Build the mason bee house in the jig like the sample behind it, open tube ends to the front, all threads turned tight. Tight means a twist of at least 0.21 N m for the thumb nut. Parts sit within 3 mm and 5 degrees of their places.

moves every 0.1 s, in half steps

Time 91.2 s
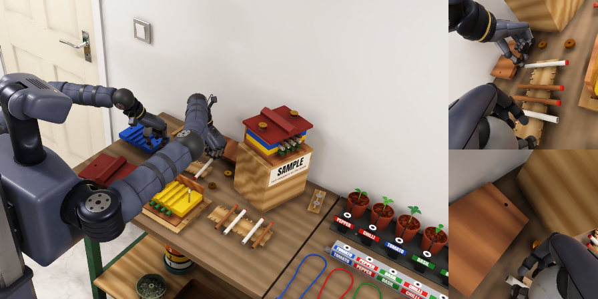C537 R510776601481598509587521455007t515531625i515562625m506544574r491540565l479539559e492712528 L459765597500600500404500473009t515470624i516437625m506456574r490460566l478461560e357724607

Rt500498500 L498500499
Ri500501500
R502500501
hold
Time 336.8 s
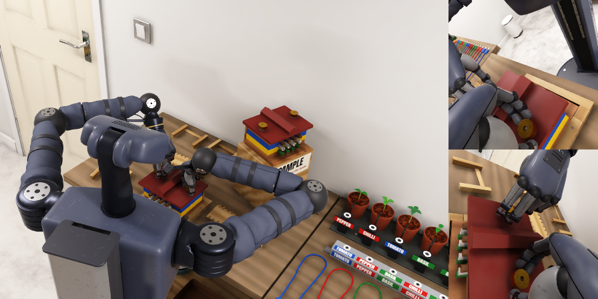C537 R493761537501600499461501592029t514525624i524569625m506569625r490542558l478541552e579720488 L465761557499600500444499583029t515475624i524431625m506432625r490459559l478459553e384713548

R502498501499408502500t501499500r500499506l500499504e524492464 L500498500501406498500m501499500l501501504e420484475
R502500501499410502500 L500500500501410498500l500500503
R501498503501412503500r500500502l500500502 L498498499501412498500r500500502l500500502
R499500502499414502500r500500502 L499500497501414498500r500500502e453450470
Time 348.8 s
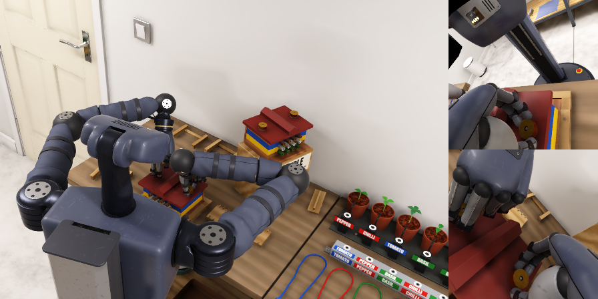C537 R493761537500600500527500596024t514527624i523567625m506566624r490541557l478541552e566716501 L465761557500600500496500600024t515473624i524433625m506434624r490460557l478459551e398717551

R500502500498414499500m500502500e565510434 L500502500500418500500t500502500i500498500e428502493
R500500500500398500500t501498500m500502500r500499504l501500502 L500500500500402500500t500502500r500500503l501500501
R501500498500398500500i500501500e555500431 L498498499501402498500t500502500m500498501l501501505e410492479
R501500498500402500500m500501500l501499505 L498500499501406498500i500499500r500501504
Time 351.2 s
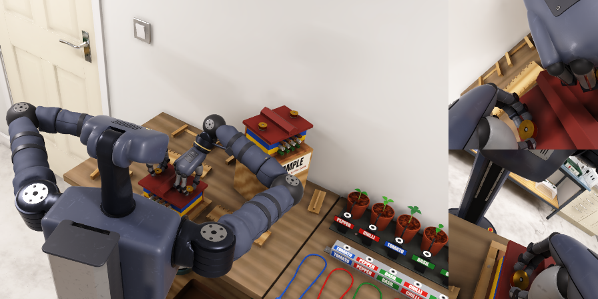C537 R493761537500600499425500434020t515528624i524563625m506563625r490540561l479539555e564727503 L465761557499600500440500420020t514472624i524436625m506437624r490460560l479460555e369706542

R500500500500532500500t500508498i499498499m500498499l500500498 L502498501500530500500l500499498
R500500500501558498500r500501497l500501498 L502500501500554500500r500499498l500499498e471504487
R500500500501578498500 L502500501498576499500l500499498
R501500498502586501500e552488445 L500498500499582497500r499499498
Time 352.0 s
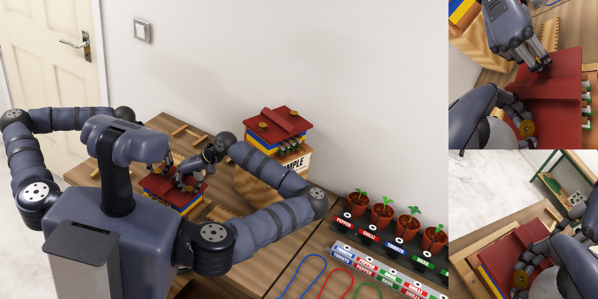C537 R493761537501600500405501530020t514529624i523564625m506564625r490542557l478541552e580723486 L465761557499600500400499504020t515471624i524435625m506437624r490458556l478458551e365712541

R501500498500592500500i500495499 L501500498501586498500
R501500498500590500500e503490497 L500500500500586500500e527518514
R500500500500590500500 L500500500500586500500
R498500499500596500500 L500500500499590502500
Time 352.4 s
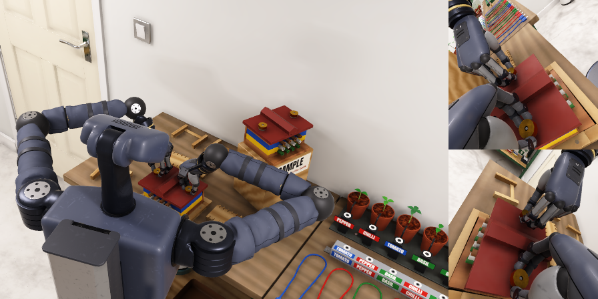C537 R493761537501600499443501582020t514529624i524565625m506564625r490543556l478542551e581720485 L465761557500600500422500562020t515470624i523435625m506437625r490457556l478458551e376716546

R498500499500602500500 L500500500500594500500
R500500500500606500500 L500500500500600500500
R500500500501604498500t502507498i499496499m500496498e430486579 L498500499502596501500t499493498i500505499m500503499e589494514
R500498500501572498500t501503500i500499500m500499500 L498500499502566501500t500498500i500502500m500501500
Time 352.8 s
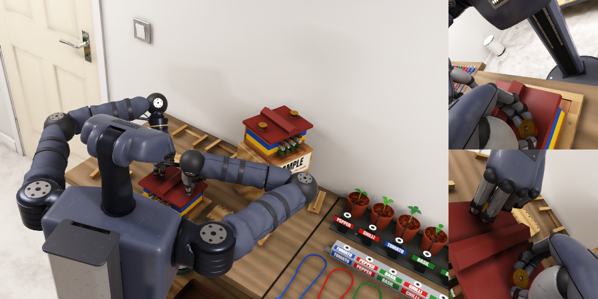C537 R493761537499600500515500599020t514529624i524565625m506564625r490543556l478542551e570718498 L466761557501600500481501598020t515470624i524435625m506437625r490457556l478458551e394718550

R500498500499534497500t500499500i500501500m500501500 L498500499501532503500t500501500i500499500m500499500
R497500501499502497500t500498500i500502500m500503500 L498500499499500502500t500502500i500498500m500498500
R496500500499476497500t500497500i500504500m500504500 L500500500500476500500t500503500i500496500m500497500
R496500500498440499500t500497500i500504500m500504500 L500500500502442501500t500503500m500497500
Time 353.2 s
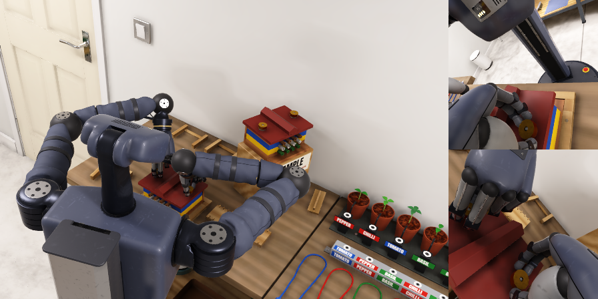C537 R493761537500600500521500598025t514526624i524567625m506567625r490543556l478542551e567718501 L466761557500600499487501599025t515473624i524433625m506435625r490457556l478458551e396718550

R498500499499408502500i500502500e566508431 L500500500502412501500i500499500m500497500e421498488
R501500498499398502500i500501500m500502500r500498503l500499501 L501500498500404500500i500499500m500497500r500501502l500500503
R503498499502400501500t501499500r500498506l501498505e550500435 L499498497501406498500t500501500r500502506l501502505e448500491
R500500500501404503500r500498506l500499504 L498498499501410498500r500501504l501503506e420484475
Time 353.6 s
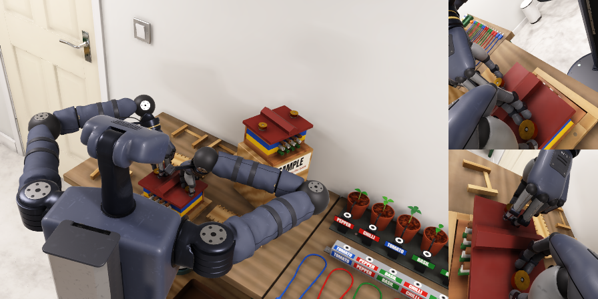C537 R492761537501600500454501589030t514524624i524569625m506570626r490541559l478540552e579719487 L466761557498600500429499571030t515475624i524430625m506431625r490458558l478458554e379718547

R499500502499408502500r500500503l500499503 L497500501501414496500r500503504l500501503
R500498500499410502500r500500502l500500502 L498498499501416498500r500502503l500500502
R502500501499412502500r500500502 L501500498498416499500r500501503l500500502e450470475
R502500501501412503500e481532527 L500498500501416498500r500500502e464450476
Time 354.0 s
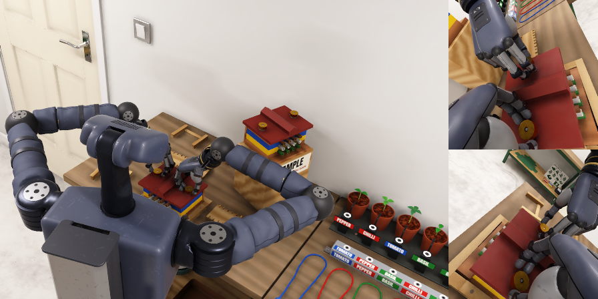C537 R492761537501600499409501542030t515524624i524569625m506570626r490540563l478540556e581721485 L465761557499600500401499515030t515476624i524430625m506431625r490461563l478460558e366712542

R500500500502412501500r500500502l500500502 L500500500501418498500r500500502
R500500500500414500500r500500502 L501500498498422499500r500500502l500500501
R499498502500416500500r500500502 L500500500498422499500r500499501e505478498
R500500500500412500500l501500501 L500500500500416500500r500499501l501501501e517510511
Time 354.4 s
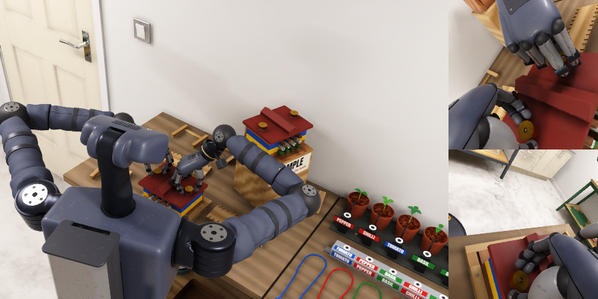C537 R493761537500600500402500480031t515524624i524569625m506570626r490540565l478540558e573726494 L465761557499600500409499458030t515476624i524430625m506431625r490461566l478460559e364704539

R500500500500408500500t500502500i499499500m500498500l501499502 L502498501500412500500t500499500i500502500m500501500e528528521
R500500500500428500500t500510500i499490500m500489500 L501498503501430498500t500490500i500510500m500509500
R500500500500460500500t500503499i499499500m500498499l500500501 L501500503502462501500t501497500i500502500m500501500
R500500500501492498500t500506498i500499499m500498498r500500498l500501498 L500500500502492501500t501493498i499502499m500502499r500500498l500500498
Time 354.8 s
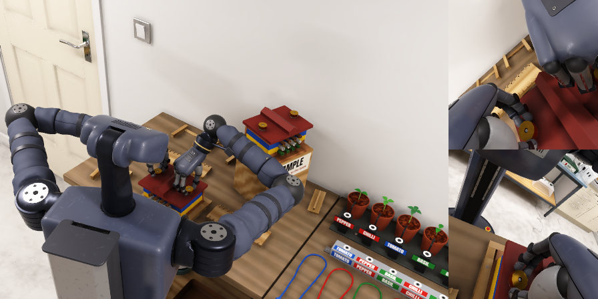C537 R493761537500600500424499435022t515527625i524565626m506564626r490540566l479539560e564727503 L465761557500600500439500421023t514474625i524436626m506436625r490460566l479461560e369707542

R500502500501516498500t501510497i500499499m500500498r500500497l501500497 L501500498500514500500t502489497i499501499m500501499r500500497l500500497
R500500500501544498500i500497499r500500497l501500497 L500500500497542501500i499503499l501500497
R498500499500570500500t501510498m500497500r500500497l501500497 L501498503499568502500t502489497i500504499m500503499r500500497l501500497e471498485
R499500497500586500500t501510498i499496500r500500497e554494445 L502498501500580500500t500489498i500505499m500503499r500500497
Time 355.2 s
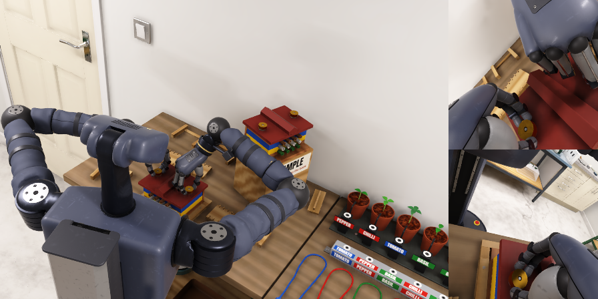C537 R493761538501600500409501459021t514529624i524565625m506564624r490540563l479539556e569727498 L465761557499600500419499441021t516471624i523435625m506436624r490460563l479461556e365707541

R500498496502588501500m500498500r500500497l500500498 L500498500501582498500l500500498
R497498497502588501500t504510498i499497499r500500497l500500498 L500500500499582497500r500500497l500500498
R497500497499588502500m500498499l500500498e537476452 L500500500498582499500l500500498e514520509
R497500497501590503500r500501497l500501498 L502500501500584500500t499490497r500499497l500499498
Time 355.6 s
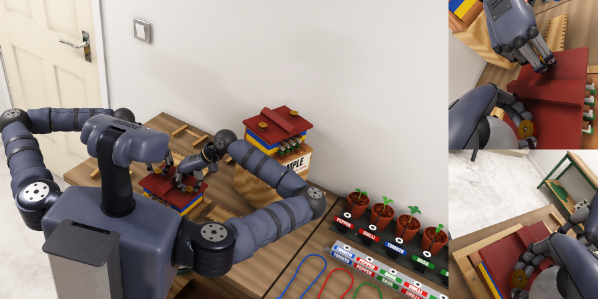C537 R493761537501600499402501522020t513528624i523564625m506563624r490540559l479539554e579724488 L465761557499600500400499496020t515471624i524435625m506436624r491460559l479461554e364711541

R497498497502592501500t505511497l500501498 L502500501501586498500
R495498496502592501500e508486490 L500498500501586498500
R494500498501592503500r499501499l500501499 L500500500500586500500r499499499l500499499e561518525
R494498498501594503500 L500500500500588500500
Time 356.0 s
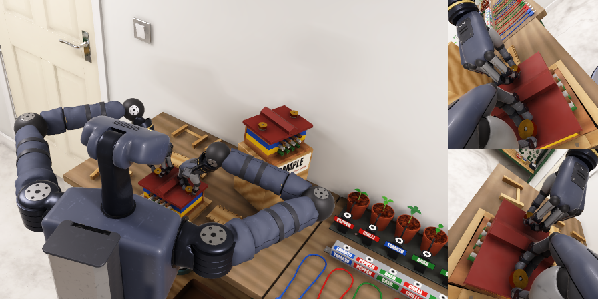C537 R493761537501600499437501578020t513529624i523564624m506563624r490541557l479541552e581720485 L465761557500600500417500556020t515471624i524435625m506436624r490459557l479460552e374716545

R494498498502598501500r499501499l500501499 L500498500500592500500
R494498500500604500500t505510498r500501499 L500500500499598502500r500499499l500499499e590504522
R494498500502608501500r500502499e430484581 L500500500499602502500
R494498500503590499500t503505499i500498500m500499500r500501500 L501500498500584500500t499495499i500503499m500501500
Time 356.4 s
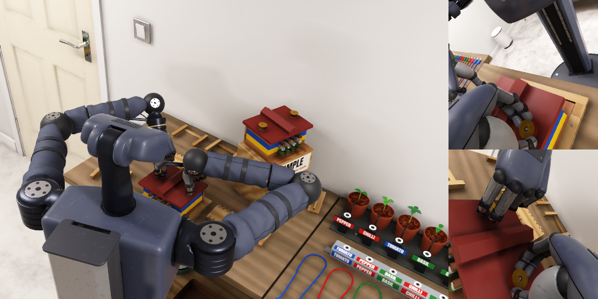C537 R493761537500600499506501600020t513529624i523565625m506563624r490542556l478542551e571717497 L466761557500600499473501596020t515471624i524435625m506436624r490458556l478458551e392718550

R494498500503554499500t500500499i500499500m500499500r500499501 L499500497502550501500t500501500i500501500m500499500r500501501l500501501
R494498500503522499500t500498500i500501500m500501500 L498500499501522503500t500502500i500499500m500498500
Rt501497500i500503500m500503500 L498500499501508503500t500503500i500498500m500496500
R497498501500502500500 Lt500503500i500497500m500496500
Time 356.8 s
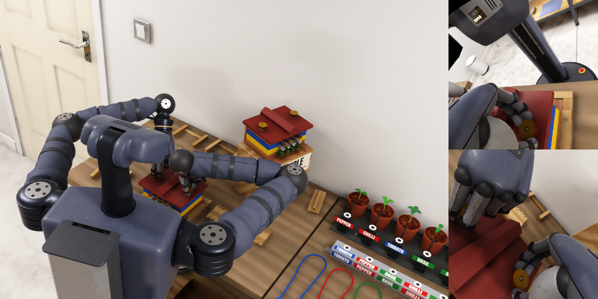C537 R493761537501600500530500595024t512527624i523566625m506566625r490541557l478542551e565717503 L466761557500600499496501600025t516473624i524433625m506435624r490459557l478459552e398718551

Lm500498500
Ri500500499m500501500r500500501l500499501 Lm500499501r500500502l501500502
Rt501499500i500501500m500502500r500498503 Lt499501500m500499501r500501504l501501504
R501500498500498500500l501498505 L500498500500498500500m500498501l500501503e498492499
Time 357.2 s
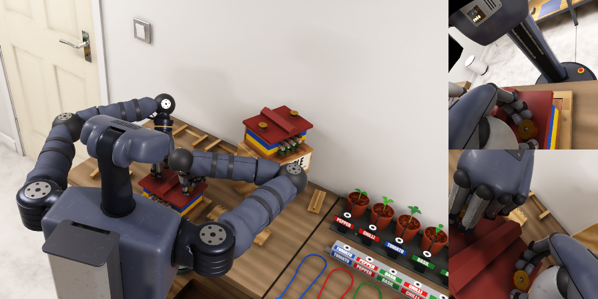C537 R493761537501600500531500595027t513525624i523568624m506568625r490541558l478541552e565717503 L465761557500600500496500600029t516475624i524431626m506432625r490460559l478460554e398718551

R501500498500488500500r500498503 L497500501500488500500r500499504
R501500498500472500500t501499501m500501501r500501504 L497500501500472500500r500499504l500500502
R500500500499438502500i500501501r500501504l500500502 L497500501500442500500
R501502498499408502500l500500502e566512426 L498500499500414500500e419500489
